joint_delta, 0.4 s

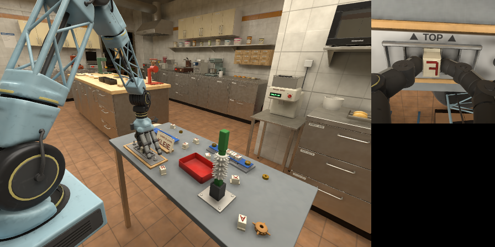R joints -20 28 1 122 -2 30 123, 566 191 844, -1 -1 -100, -19 -98 1, 21, tips 0 -26 176, 30 107 171, 0 19 178, -30 103 173. Torso joints 440. Camera 30 -464 1313, 76 53 -37, 58 -81 2

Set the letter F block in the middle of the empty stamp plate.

R500493500499501508499508t500495500i500503498m500507500r500503498
